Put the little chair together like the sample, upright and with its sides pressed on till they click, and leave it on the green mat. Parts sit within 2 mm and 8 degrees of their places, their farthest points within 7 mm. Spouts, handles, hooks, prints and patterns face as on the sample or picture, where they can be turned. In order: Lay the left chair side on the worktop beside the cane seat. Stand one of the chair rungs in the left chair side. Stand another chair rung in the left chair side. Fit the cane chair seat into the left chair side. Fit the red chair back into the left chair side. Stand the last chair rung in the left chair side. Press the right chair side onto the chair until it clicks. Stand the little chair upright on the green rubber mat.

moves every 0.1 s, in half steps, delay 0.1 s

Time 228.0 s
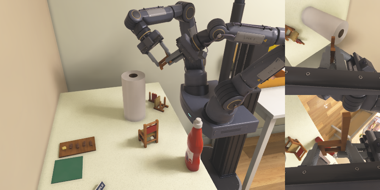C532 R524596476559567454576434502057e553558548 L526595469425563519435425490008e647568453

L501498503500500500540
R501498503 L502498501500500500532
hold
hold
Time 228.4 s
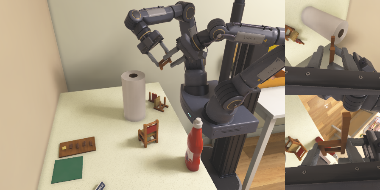C532 R524596476559567454576435502057e553558548 L526594469425563519435425490048e647568453

hold
L501500503
hold
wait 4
R497498509497498501500 L511490500
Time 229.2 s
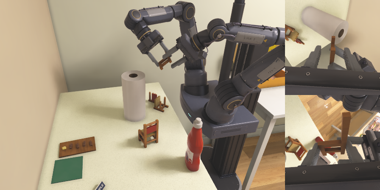C532 R524596476559567454576435502057e553558548 L526594470425563519435425490050e647568453

R492498516496494505500 L522478493
R490506522491486512500 L534468476
R493516525489480519500 L539464459
R494530528486476520500 L533474440
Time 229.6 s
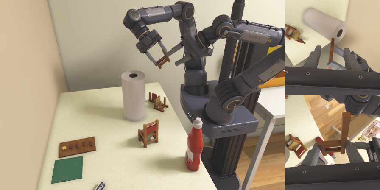C532 R522597479558568455579440511057e553558549 L531590466425563519435425490050e650570453

R496538528485474522500 L524490430
R496542528485472522500 L516502440
R497542526485472522500 L510510461
R496546528486472520500 L504508482
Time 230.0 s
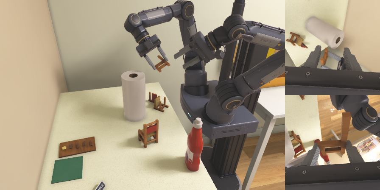C532 R521606485555572458583456533057e553557553 L535588452424563519435425490050e654573452

R495548530487470523500
R495548530487470523500
R496550528486470520500
R497550526487470519500 L502500501
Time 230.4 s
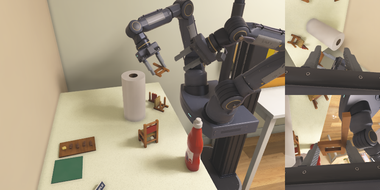C532 R519616491551577462579474555057e553557556 L536589451425563519435425490050e654573452

R497552526489470519500
R496556528488470521500e499500502
R494560528489470519500
R496564522490474516500
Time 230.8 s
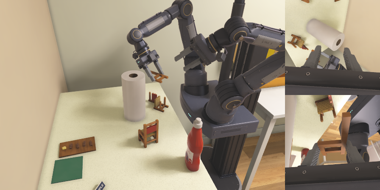C532 R518630497548581467565493576057e552557557 L536589451425563519435425490050e654573452

R498568518493478512500
R500568513495486509500
R500566506
R501552503
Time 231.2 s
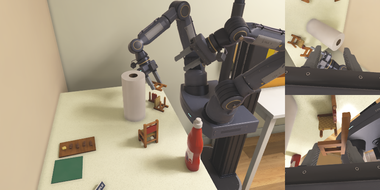C532 R517643499546583468557500582057e549558556 L536589451425563519435425490050e654573452

R501538503
R501518503
hold
hold
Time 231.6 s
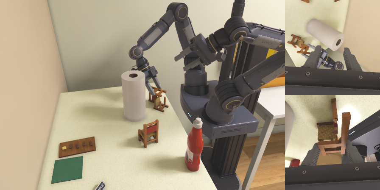C532 R517650500546583468557500582057e546560554 L536589451425563519435425490050e654573452

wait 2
R505502493
R510506484499500502500
R513508477
R513510475
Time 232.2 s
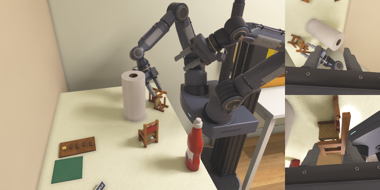C532 R519651497545583468557500582057e546560553 L536589451425563519435425490050e654573452

R511512481
R508512490500498500500
R503510499
R501508503
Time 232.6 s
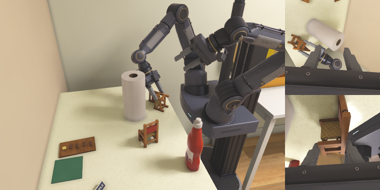C532 R520654493546583469556500583057e545561550 L536589451425563519435425490050e654573452

R501508503
R502506501
R500504500
R501504503
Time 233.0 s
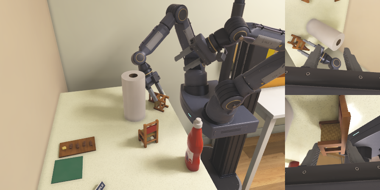C532 R520656494546583469556500583057e545561550 L536589451425563519435425490050e654573452

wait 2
R501506503
R501512503501500503500
R499518502
R499522502
R499526502500500504500
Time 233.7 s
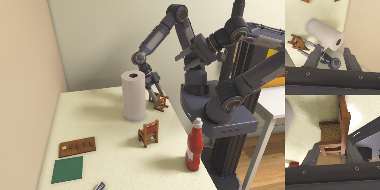C532 R520656494545584469556500583057e544561549 L536589451425563519435425490050e654573452

R499530502
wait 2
R499522502501500503500
R499514502
R501500503499500502500
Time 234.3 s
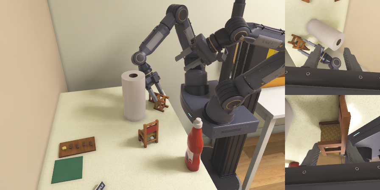C532 R520656494545584469556500583057e544561549 L536589451424563519435425490050e654573452

R501482503498500499500
R502462501
R502452501
R501462503
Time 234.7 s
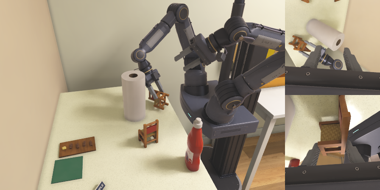C532 R521650494546583469556501583057e547560552 L536589451425563519435425490050e654573452

R499472502
R502484501
R502494501
hold
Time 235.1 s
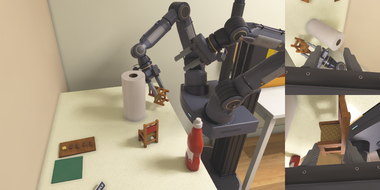C532 R520646494546583469556500583057e548559553 L536589451425563519435425490050e654573452

hold
R509488505505500504500
R521474508510500508500
R536456511516500514500
R549446516521500518500
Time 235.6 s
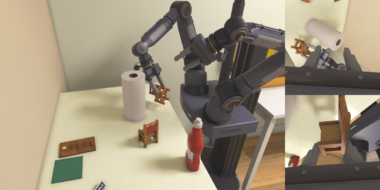C532 R522643494543586472556499583057e551557555 L535589451425563519435425490050e654573452

R554444520526500522500
R556448521528500523500
R557458519528500523500e556488521
R551470517525500520500
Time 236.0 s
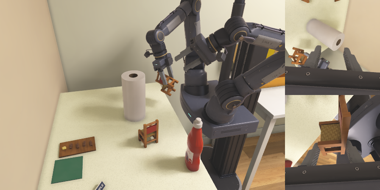C532 R534632498528595488557493582057e565553562 L536589451425563519435425490050e654573452

R539482514518500515500
R524492511511500510500
R512496507
R506498502502500501500
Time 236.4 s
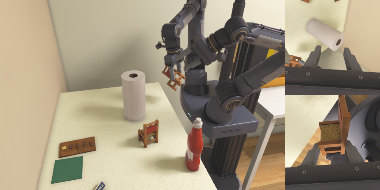C532 R543627501516599502558489580057e573551565 L536589451425563519435425490050e654573452

hold
hold
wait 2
R500500500
hold
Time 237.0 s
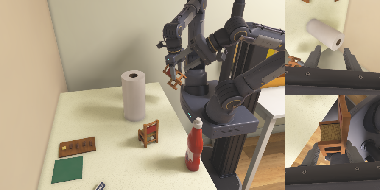C532 R543627501516599503558488580057e573552565 L536589451425563519435425490050e654573452

hold
hold
B500503500
B500510500
B500521500
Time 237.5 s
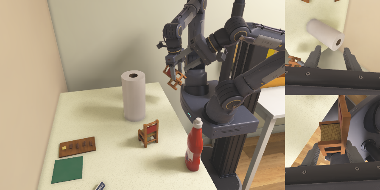C532 R543627500516599503558489580057e573552563 L536589450425563519435425490050e654573450

B500533500
B500544500
B500551500
B500557500
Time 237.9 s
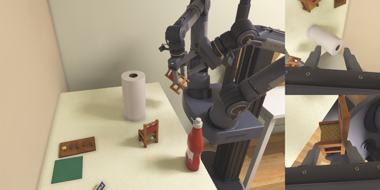C532 R546627485516599503558488580057e576552545 L539589434425563519435425490050e658573433

B501562500
B501565501
B500566501
B500566500
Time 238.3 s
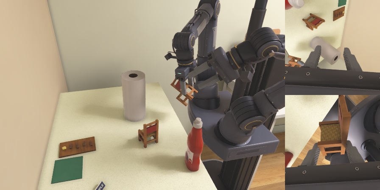C532 R551627458516599503558488581057e581552517 L544589408425563519435425490050e663573405

B500560500
B500556500
B500548500
B500539500
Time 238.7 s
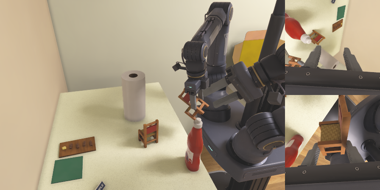C532 R556627432516599503558488581057e586552494 L549589381424563519435425490050e668573381

B500530500
B500519500
hold
hold
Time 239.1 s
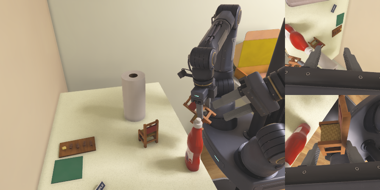C532 R558627421516599503558488581057e588552485 L551589371424563519435425490050e669573373

hold
hold
hold
hold
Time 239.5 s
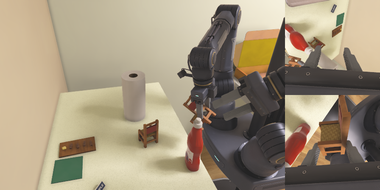C532 R558627421516599503558488581057e588552485 L551589371425563519435425490050e669573373

hold
hold
R484494498499498504500
R464486493497494509500
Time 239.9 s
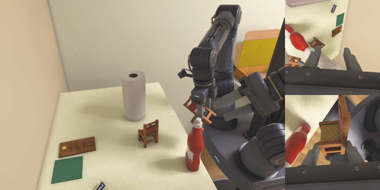C532 R558627421515599503558489581057e588552485 L551589371424563519435425490050e669573373

R436478487496488516500
R414472483496484522500
R396474481494480528500
R391480479493480530500
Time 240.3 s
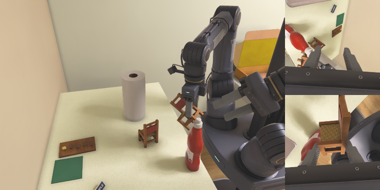C532 R539622417500600500549500587057e585552480 L551589371424563519435425490050e669573373

R384486479495480530500
R387492478497480531500
R387496478499478532500
R389500478499478532500
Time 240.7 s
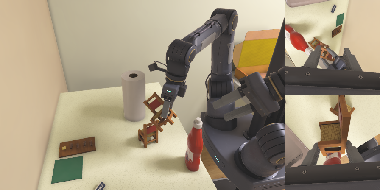C532 R514620412478597496533511594057e579554473 L551589371424563519435425490050e669573373

R387504478499480532500
R387506478501480532500
R387508476501480532500
R389508476503482531500
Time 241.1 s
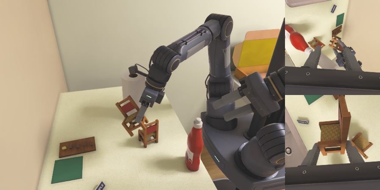C532 R489621406457590492515516597057e571558465 L551589371425563519435425490050e669573373

R387510478505482534500
R389512476505482534500
R389516476505482532500
R391522477505484532500
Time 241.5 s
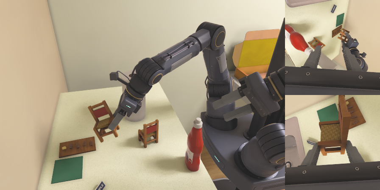C532 R465624401439578488498513599057e561565456 L551589371425563519435425490050e669573373

R395528478507484532500
R397532479507484532500
R404538482506488530500
R413546483507490526500
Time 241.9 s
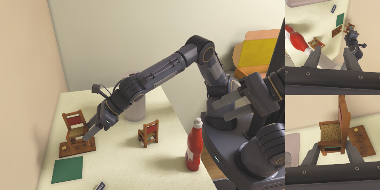C532 R442632396424563485486506599057e550577447 L551589371425563519435425490050e669573373

R435554487505492521500
R457560490503494516500
R480560497501496509500
R494560500
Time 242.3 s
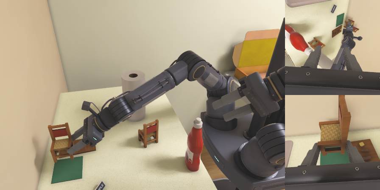C532 R431645394418555483480500598057e544588440 L551589371425563519435425490050e669573373

R501546503
R504530501
hold
R501502503
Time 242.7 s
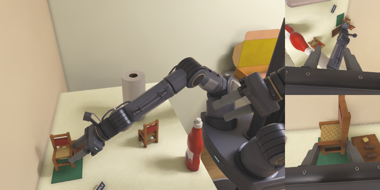C532 R431652394418555483480500598057e544591437 L551589371425563519435425490050e669573373

R501498503
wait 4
R503496503
hold
hold
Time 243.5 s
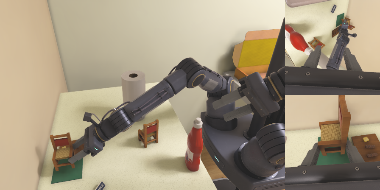C532 R431652394418555483480501598057e544591437 L551589371425563519435425490050e669573373

hold
R501506503
R502516501
R500524500
R500528500
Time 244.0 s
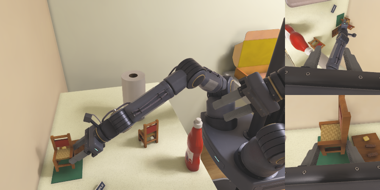C532 R431655394418555483480501598057e544593436 L551589371425563519435425490050e669573373

R501524503
R501516503
R501508503
R501504503
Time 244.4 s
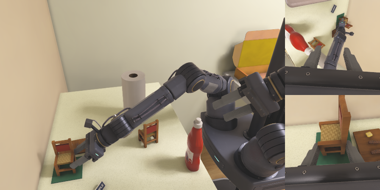C532 R431659393418555483480501598057e544595434 L551589371425563519435425490050e669573373

hold
hold
R501502503500500500528
hold
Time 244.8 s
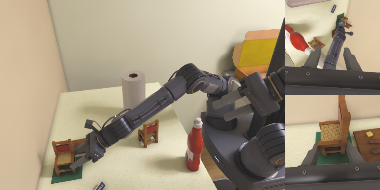C532 R431660393418554483480500598057e544596434 L551589371425563519435425490050e669573373

hold
hold
hold
hold
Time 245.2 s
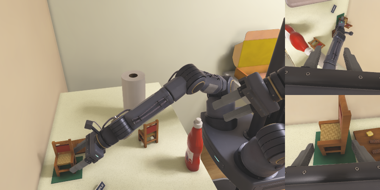C532 R431660393418554483480500598085e544596434 L551589371425563519435425490050e669573373

hold
hold
R509492503
R517482506
R527462508
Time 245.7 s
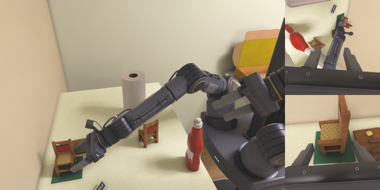C532 R432659394418554483480500598085e545594433 L551589371425563519435425490050e669573373

R537444509
R541430509
R541424511
R533436510
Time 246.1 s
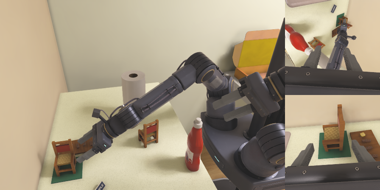C532 R441645395418554483480500598085e554582437 L551589371425563519435425490050e669573373

R521458506
R509480503
hold
hold
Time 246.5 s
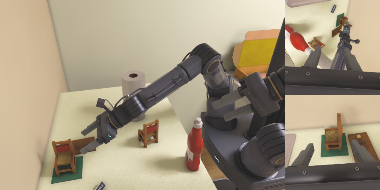C532 R443639396418554483480500598085e556578439 L551589371425563519435425490050e669573373

hold
hold
hold
hold
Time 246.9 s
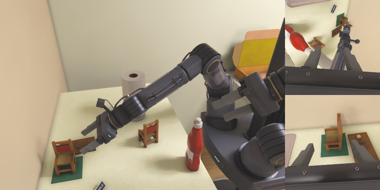C532 R443639396418555483480500598085e556578439 L551589371425563519435425490050e669573373

hold
hold
hold
hold
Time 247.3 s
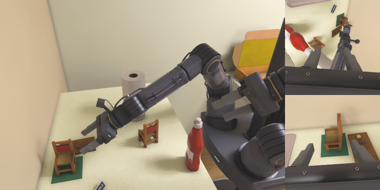C532 R443639396418555483480500598085e556578439 L551589371425563519435425490050e669573373

done
